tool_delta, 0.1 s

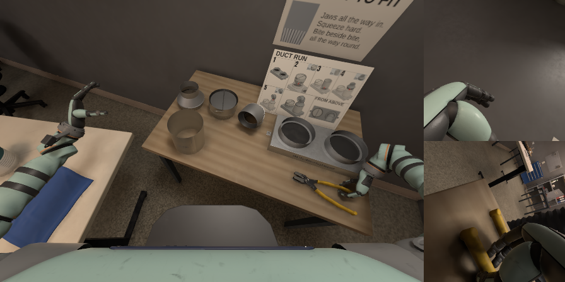R 544 665 163, -29 95 11, -38 -1 -92, 19, tips 13 22 105, 18 56 106, 4 50 105. L -348 350 362, 92 -18 35, 39 38 -84, 81, tips 13 10 103, 18 -89 104, 3 -89 105. Base. Head 0 54. Camera 679, 0 86 51, 100 0 0

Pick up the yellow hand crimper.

R500499502500500500495t500500500i500493500m500495500 L500500501 B500500500
